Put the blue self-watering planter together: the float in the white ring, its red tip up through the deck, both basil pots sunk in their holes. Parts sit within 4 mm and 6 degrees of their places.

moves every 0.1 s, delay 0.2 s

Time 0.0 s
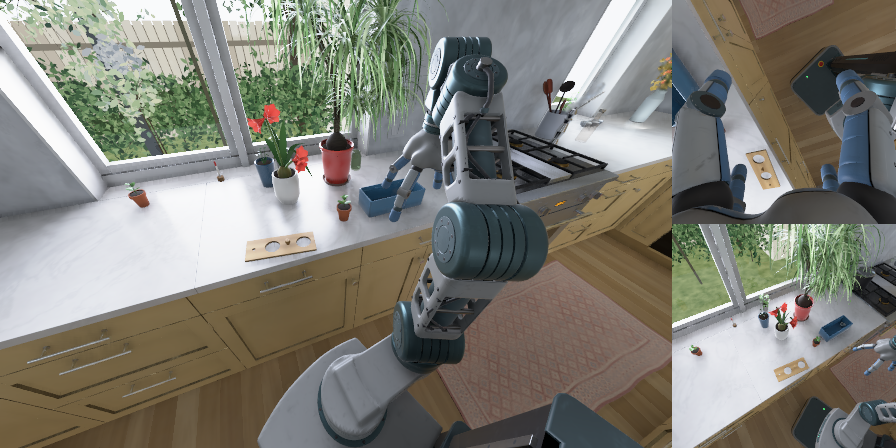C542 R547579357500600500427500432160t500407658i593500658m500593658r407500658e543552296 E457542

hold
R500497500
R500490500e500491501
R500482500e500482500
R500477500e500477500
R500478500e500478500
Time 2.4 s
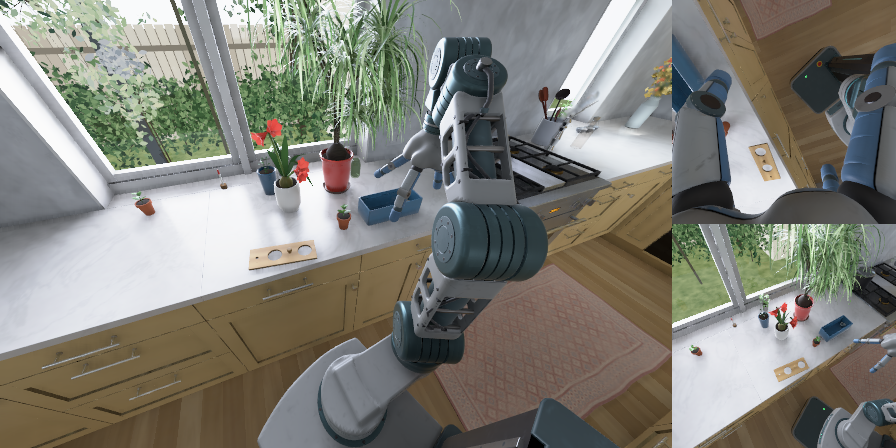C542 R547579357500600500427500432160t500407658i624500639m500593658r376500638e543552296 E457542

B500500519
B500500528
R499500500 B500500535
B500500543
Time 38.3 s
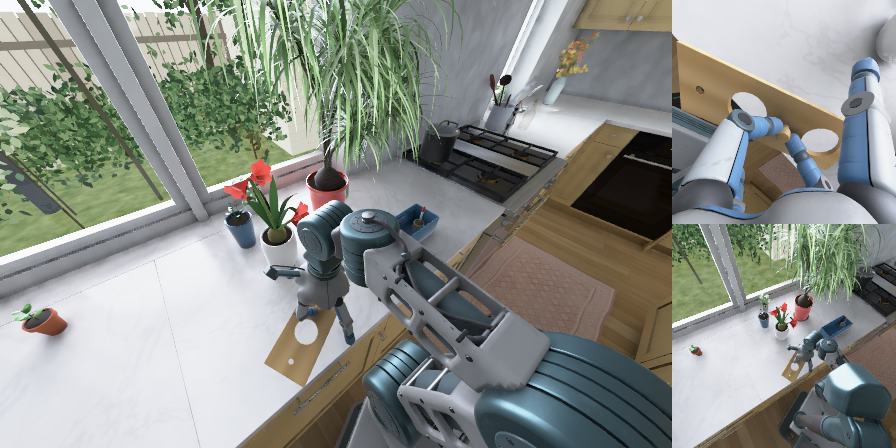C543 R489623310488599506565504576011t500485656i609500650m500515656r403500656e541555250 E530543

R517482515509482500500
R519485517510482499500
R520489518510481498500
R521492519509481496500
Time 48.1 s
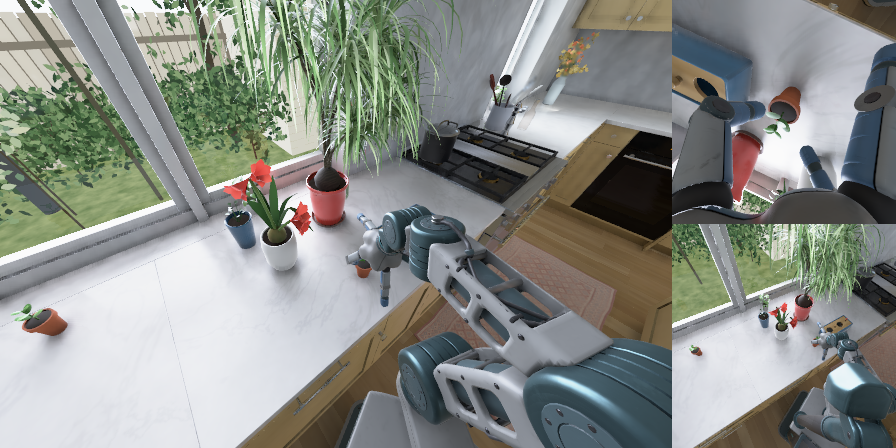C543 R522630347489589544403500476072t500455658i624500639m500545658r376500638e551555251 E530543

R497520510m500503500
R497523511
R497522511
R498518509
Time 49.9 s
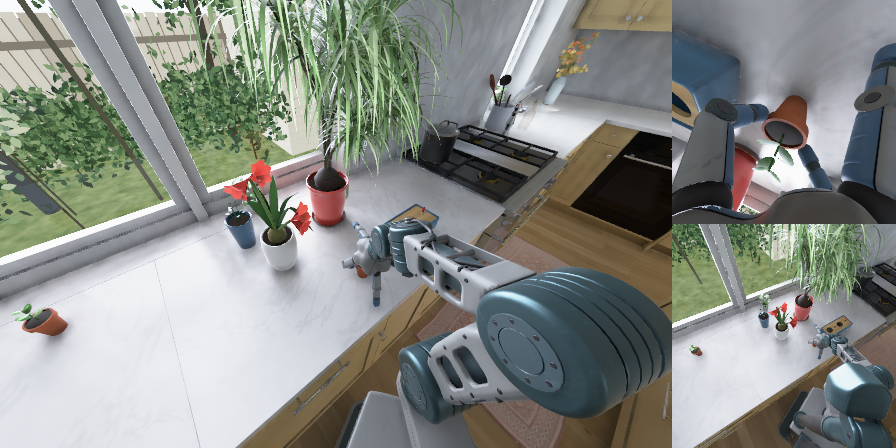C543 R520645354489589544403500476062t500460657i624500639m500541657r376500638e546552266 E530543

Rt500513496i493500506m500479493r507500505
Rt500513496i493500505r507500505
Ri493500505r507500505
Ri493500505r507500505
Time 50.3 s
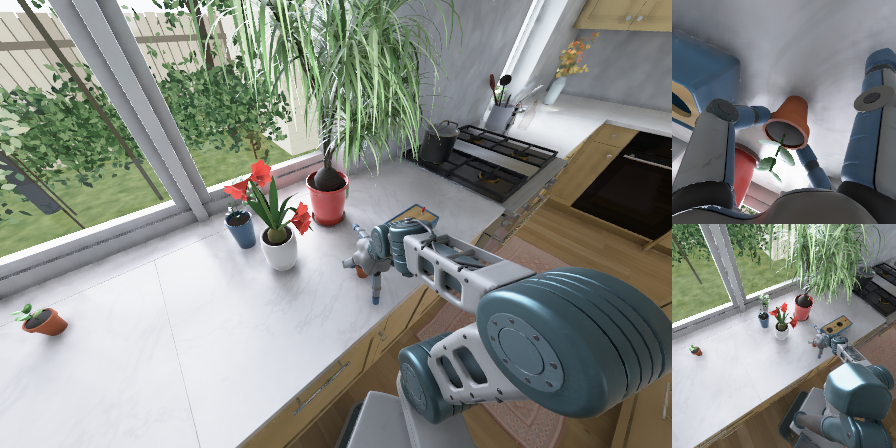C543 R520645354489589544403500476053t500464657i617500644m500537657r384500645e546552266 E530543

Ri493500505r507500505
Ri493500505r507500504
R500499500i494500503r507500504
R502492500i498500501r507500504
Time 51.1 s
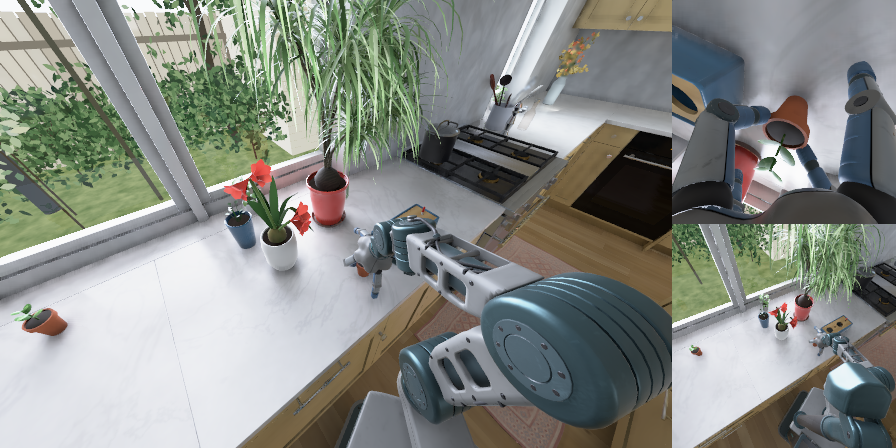C543 R521640354489589544403500476053t500464657i604500653m500537657r401500655e548552262 E530543

R536465504499503500500
R541471510499503500500i501500499r500500501
R544478518500503500500
R544486525500503500500
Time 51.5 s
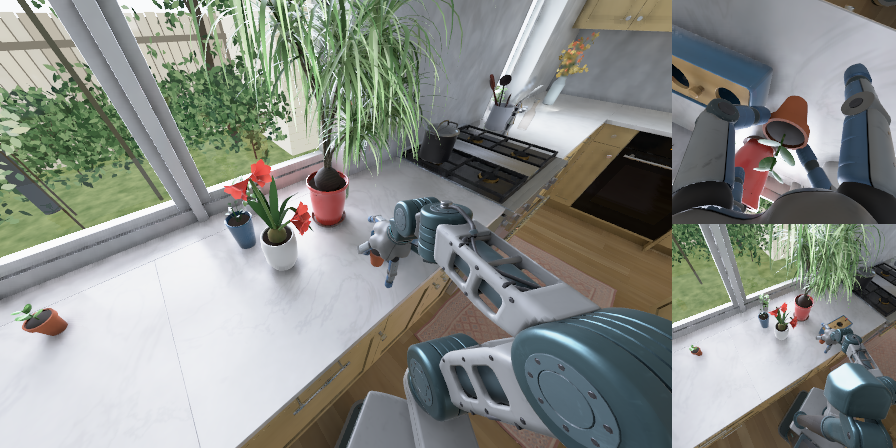C543 R534626355491589544402500480053t500464657i601500655m500537657r402500655e553553257 E530543

R543491529500503500500i498500501
R542496532500503500500
R541498534500503500500
R536500537500503500500
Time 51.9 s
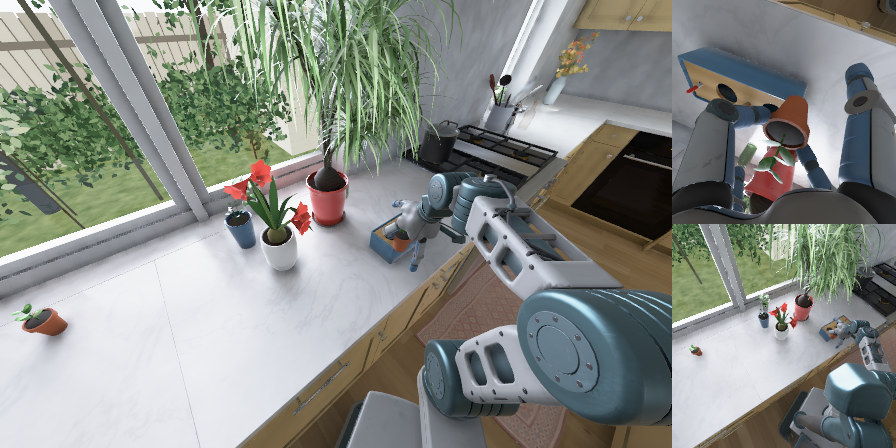C543 R553620366493590544401500484053t500464657i602500654m500537657r402500656e557551268 E530543

R530502540501503500500
R520504541501503500500
R511505540501503500500
R502505535
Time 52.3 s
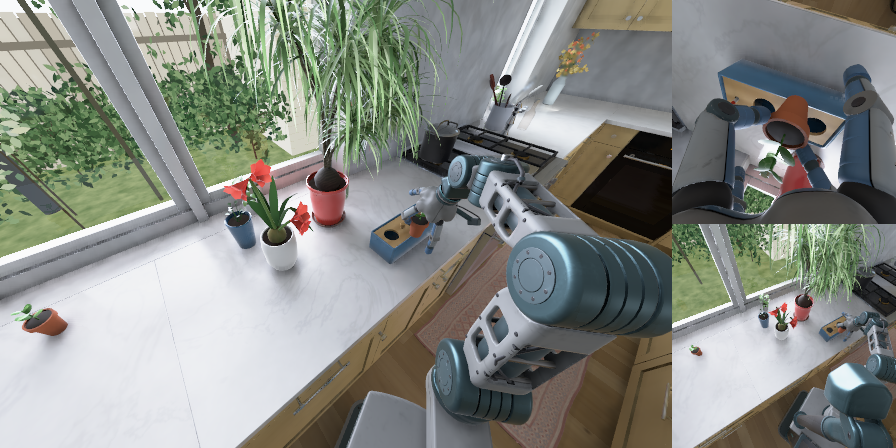C543 R567621382494590543401500488053t500464657i600500655m500537657r402500656e562553285 E530543

R497504528501502500500
R496503520
R496502514
R498500508
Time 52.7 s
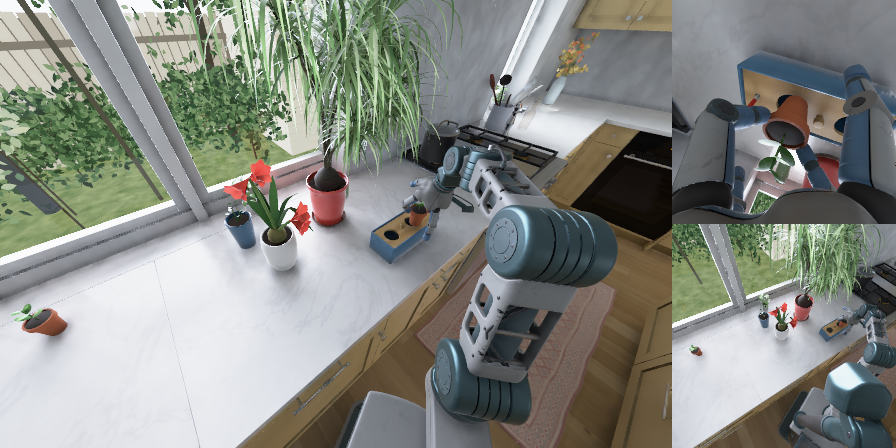C543 R568623396495590543400499491053t500464657i600500655m500537657r402500656e563556297 E530543

hold
hold
R500500499
hold
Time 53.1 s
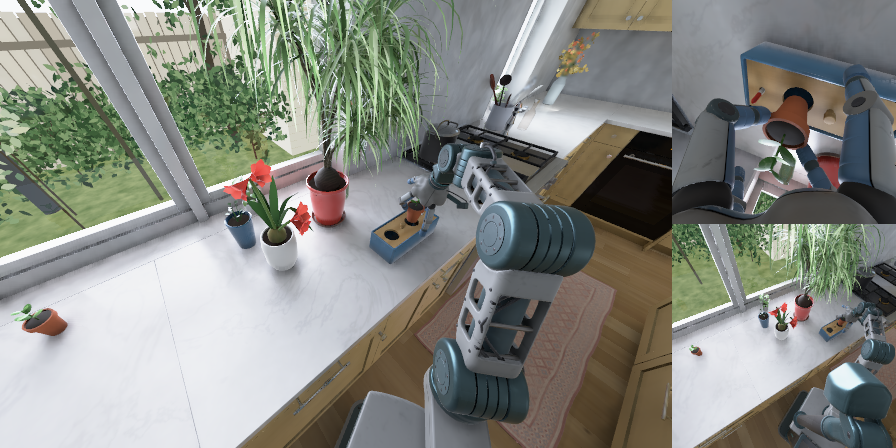C543 R568623399496590544400500491053t500464657i600500655m500537657r402500656e563557299 E530543

R500504500
R500508500
R500514500
R500518500
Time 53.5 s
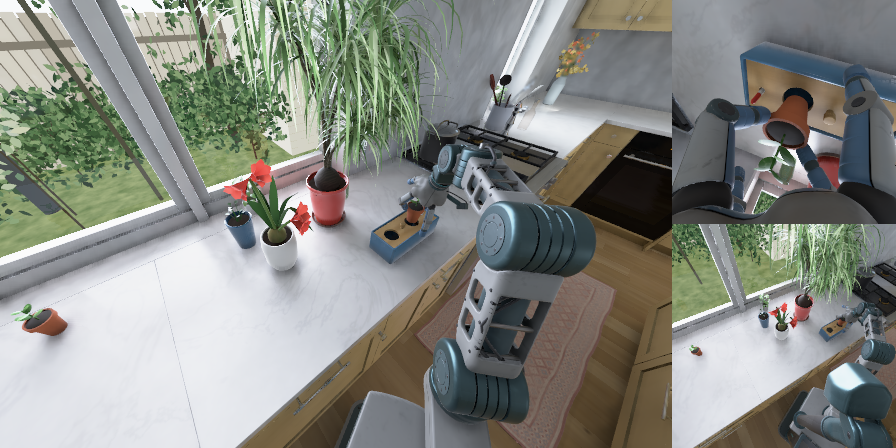C543 R568625399496590544400500491053t500464657i600500655m500537657r402500656e563557299 E530543

R500520500
R500518500
R501514500
R501512499
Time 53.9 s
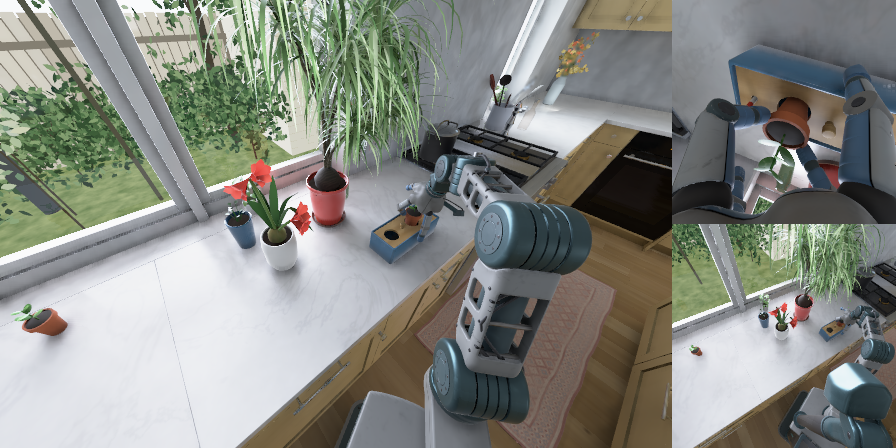C543 R567632399495590544400500491053t500464657i600500655m500537657r402500656e563558300 E530543

R500509499
R499506500
R500503500
hold
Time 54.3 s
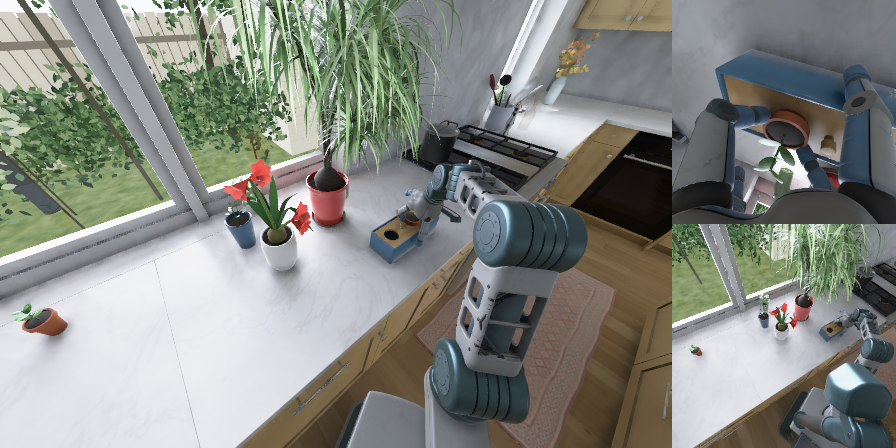C543 R568637399496590544400500491053t500464657i600500655m500537657r402500656e563558301 E530543

hold
R500500500t500511496i499500500m500481493r499500499
R500499500t500505499m500491498
Rt500499500i501500500m500501500r500500501
R500497500t500497500i501500500m500503500r500500501
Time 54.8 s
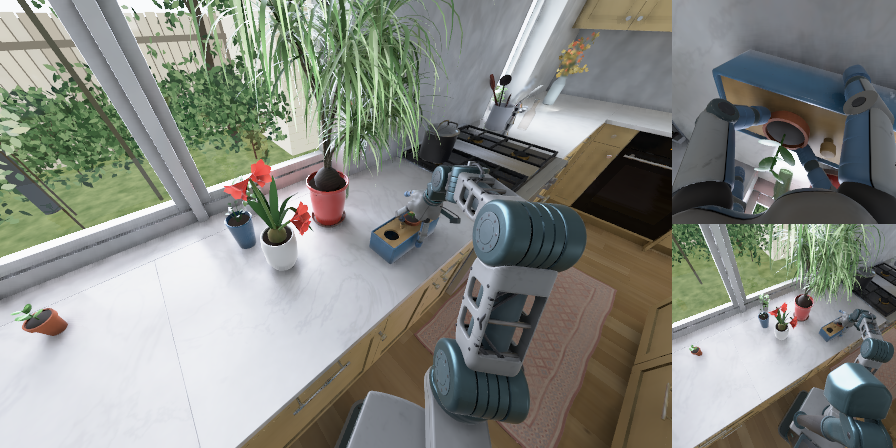C543 R568637399496590544400500491054t500464657i599500655m500537657r402500656e563558301 E530543

R500490500t500497500m500503500
R500482498r501500500
R501476489t500498500i509500495m500502500r495500497
R502473480t500498500i513500492m500502500r488500492
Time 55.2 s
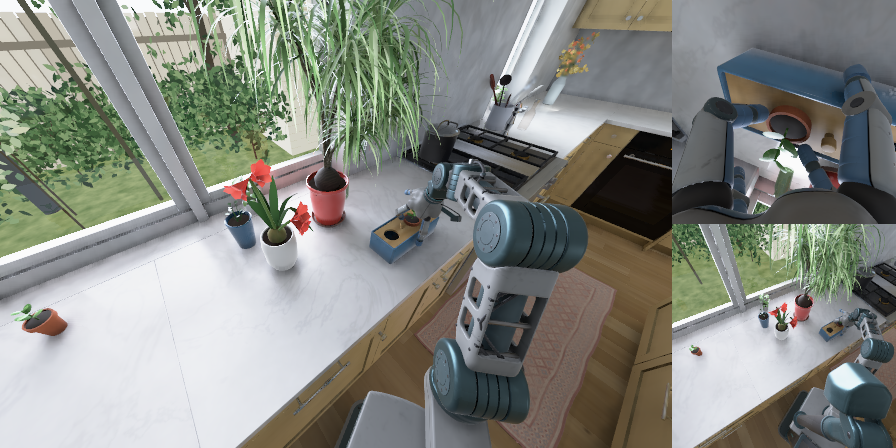C543 R568633399496590544400500491060t500461657i601500655m500540657r402500657e563558300 E530543

R503477475t500498500i512500492r481500487
R503483476i514500489r485500490
R502490481r487500490
R501494487i508500493m500501500r491500493
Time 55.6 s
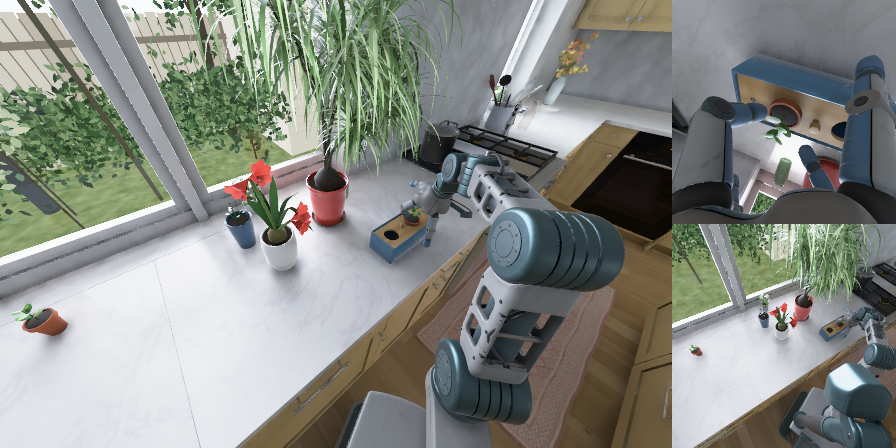C543 R569624389496589545400500491064t500458657i615500646m500542657r385500646e563554290 E530543

R500497493
R500499498499500500500i503500498r497500497
hold
hold
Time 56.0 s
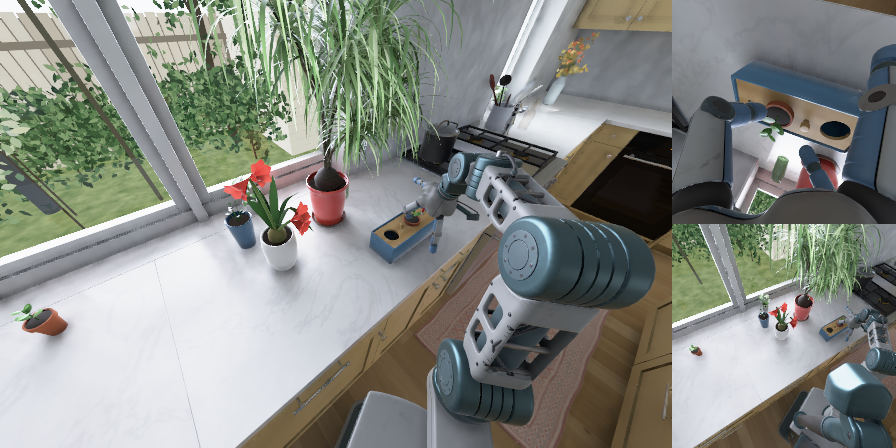C543 R569622386496590544400500491065t500458657i623500639m500543657r377500639e562553286 E530543

hold
B495500500
B487500499
B478500499
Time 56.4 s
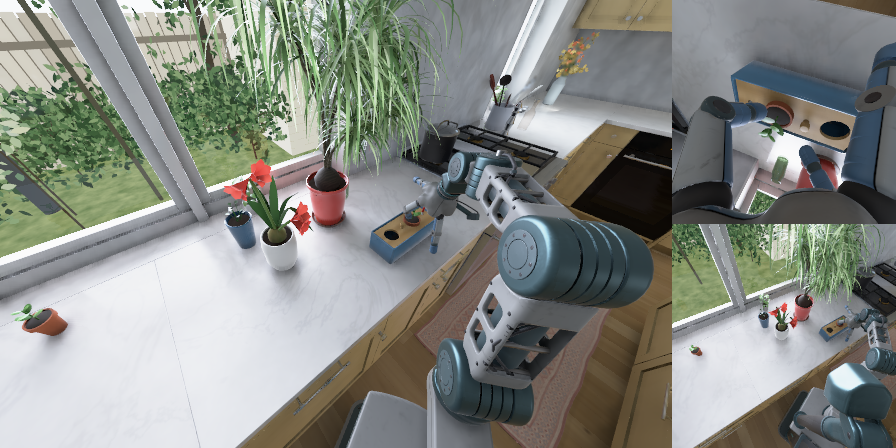C544 R569622386496590544400500491065t500458657i624500638m500543657r376500639e562553286 E530543

B470500499
B462500499
B455500498
B448500498
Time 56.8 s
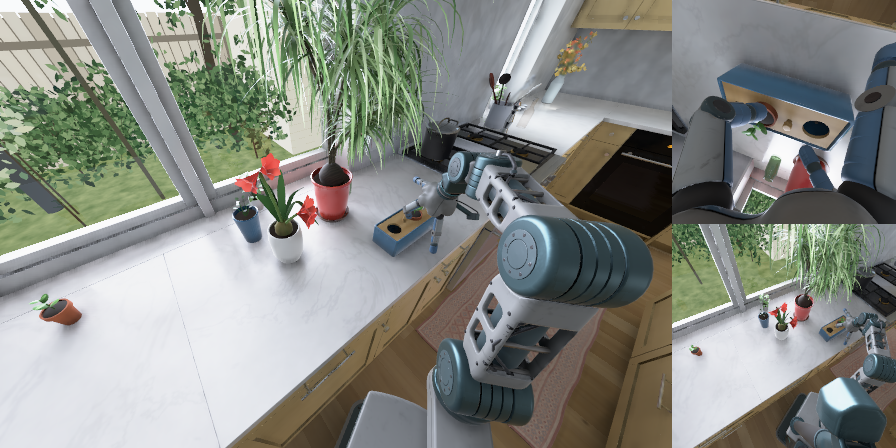C543 R569622386496590544400500491065t500458657i624500638m500543657r376500639e562553286 E530543

B442500498
B438500497
B434500497
B432500497
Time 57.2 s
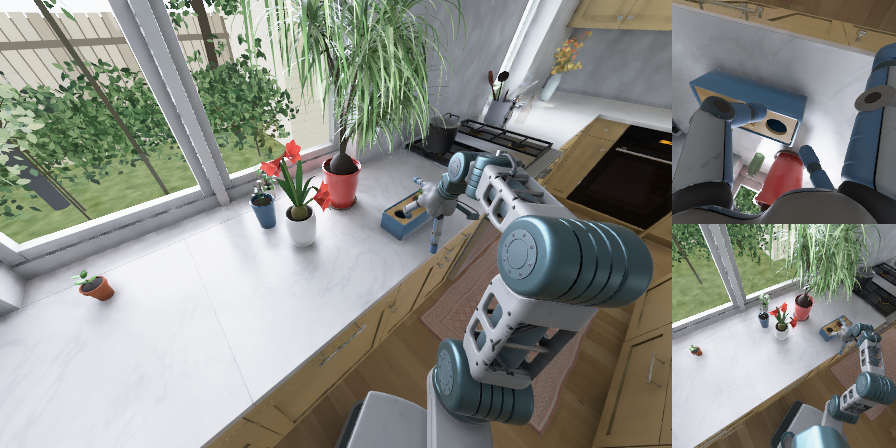C543 R569622386496590544400500491065t500458657i624500638m500543657r376500639e563553287 E530543

B431500497
B432500497
B433500497
B436500497
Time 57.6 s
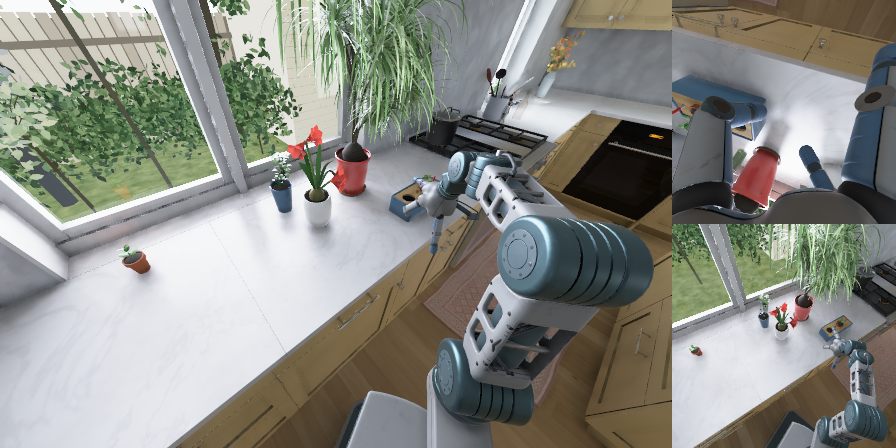C543 R569622386496590544400500491065t500458657i624500638m500543657r376500639e563553287 E530543

B440500497
B445500497
B450500498
B457500498
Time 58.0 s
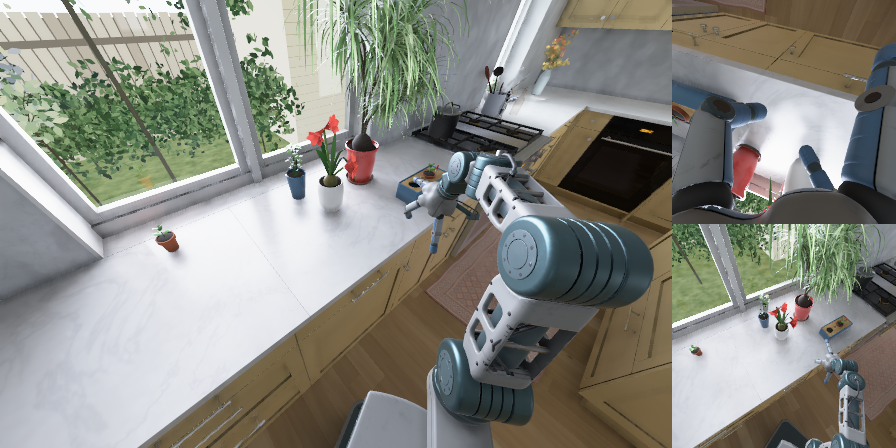C543 R569622386496590544400500491065t500458657i624500638m500543657r376500639e563553287 E530543

B465500499
B473500499
B482500499
B491500500
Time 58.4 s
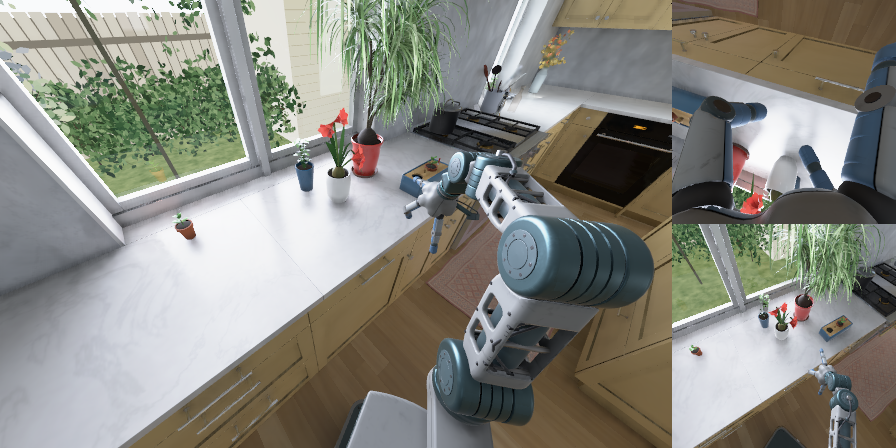C543 R569622386496590544400500491065t500458657i624500638m500543657r376500639e563553287 E530543

B499500503
B504500509
B508500518
B511501527
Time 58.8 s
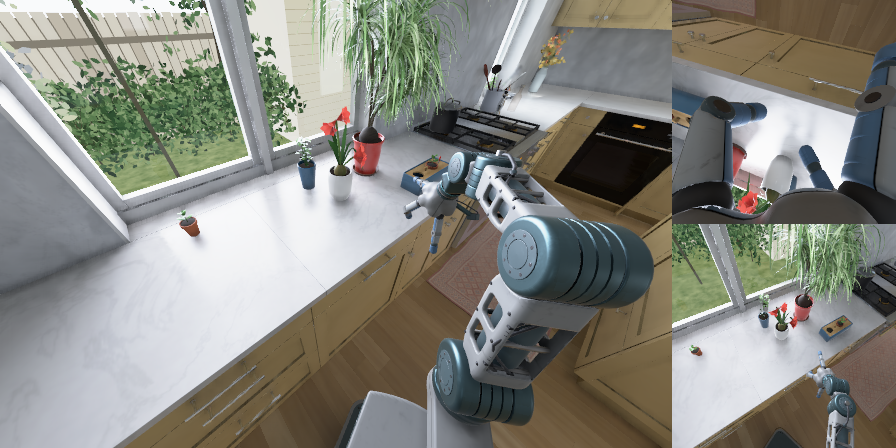C543 R569622386496590544400500491065t500458657i624500638m500543657r376500639e562553287 E530543

R499500501 B515501535
B518501541
B521501547
R499500500 B524502554
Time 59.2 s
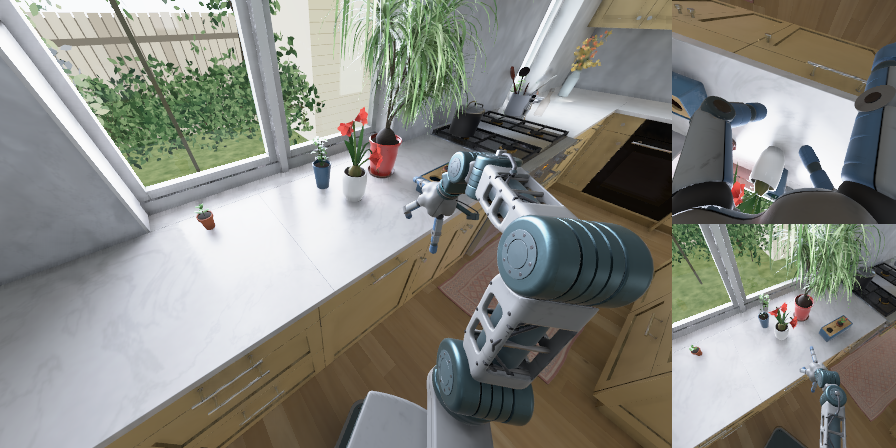C543 R569622386496590544400500491065t500458657i624500638m500543657r376500639e562553287 E530543

B527502560
B529502564
B531502568
B533503573
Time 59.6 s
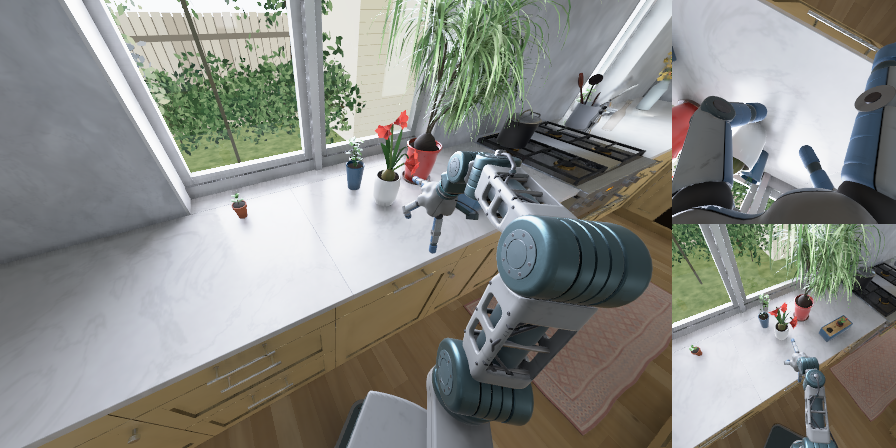C543 R568622386496590544400500491065t500458657i624500638m500543657r376500639e562553287 E530543

R499500500 B534503577
B535503578
B536503578
B536503580
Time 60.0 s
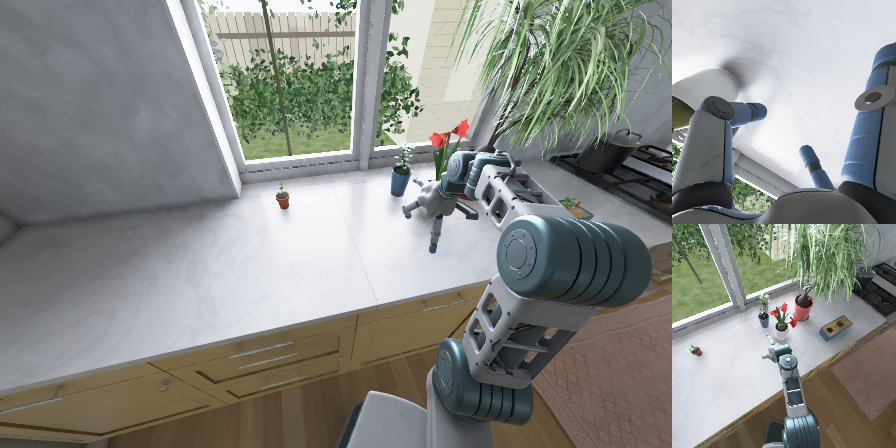C543 R568622386496590544400500491065t500458657i624500638m500543657r376500639e562553287 E530543

B535503580
B535503578
B534503576
B533503573
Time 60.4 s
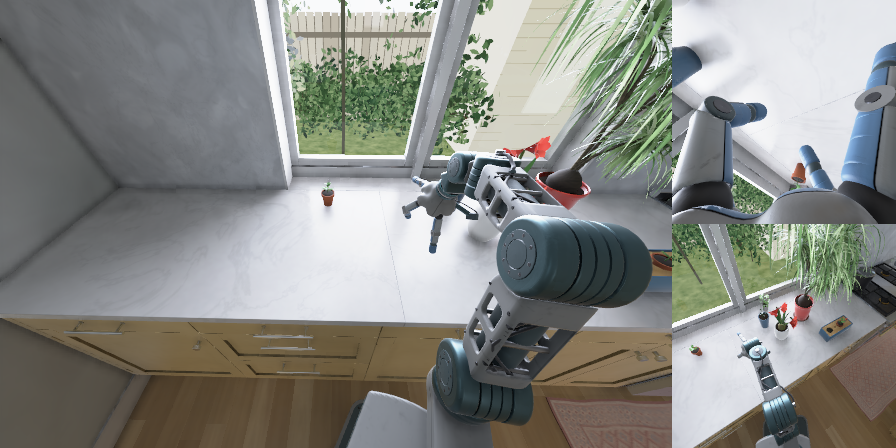C543 R568622386496590544400500491065t500458657i624500638m500543657r376500639e562553287 E530543

B531503569
B529502564
B527502559
B524502554
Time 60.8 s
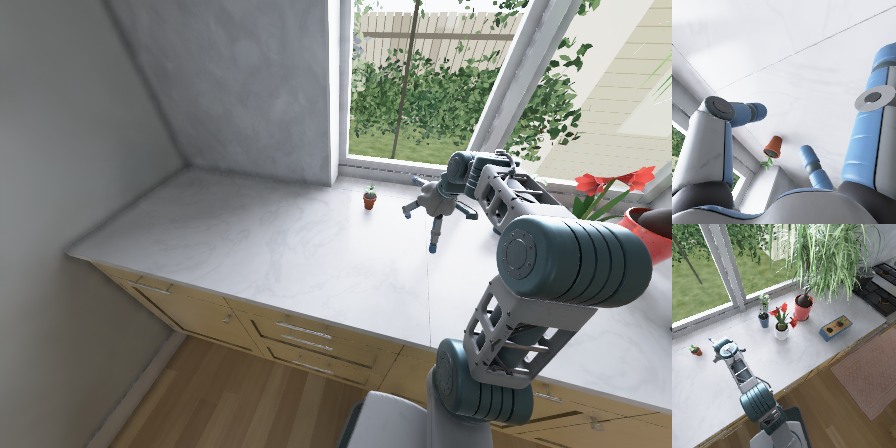C543 R568622386496590544400500491065t500458657i624500638m500543657r376500639e562553287 E530543

R500500500 B521502548
B518502541
B515501534
R501500499 B512501526
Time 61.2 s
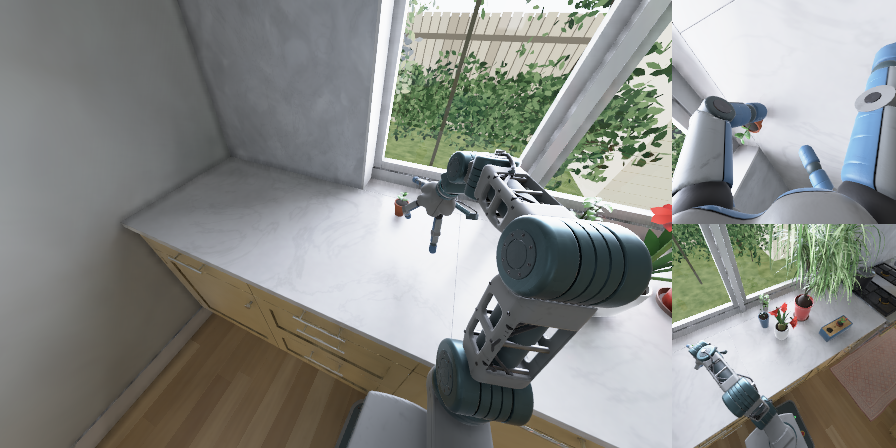C543 R568622386496590544400500491065t500458657i624500638m500543657r376500639e562553287 E530543

B508501518
B504501511
R502499499
hold
